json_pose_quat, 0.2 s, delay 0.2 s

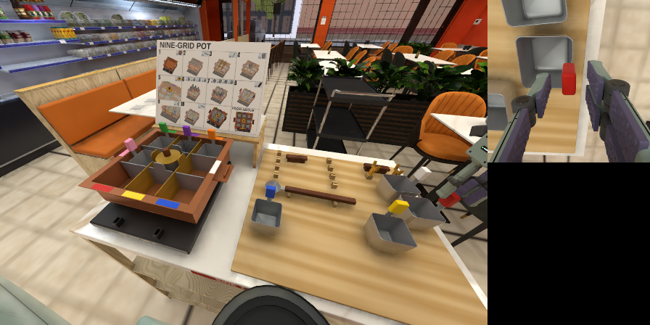R 647 -354 1038, 0 0 -100, 16 -99 0, 36. Base. Camera 235 31 1343, 71 27 -65, 36 -93 0
{"arm": {"position": [0.647, -0.354, 1.038], "rotation": [0.001, -0.997, -0.082, -0.002], "gripper": 0.036}, "base": [0.000, 0.000, 0.000]}

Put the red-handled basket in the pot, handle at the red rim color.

{"arm": {"position": [0.647, -0.354, 1.007]}}
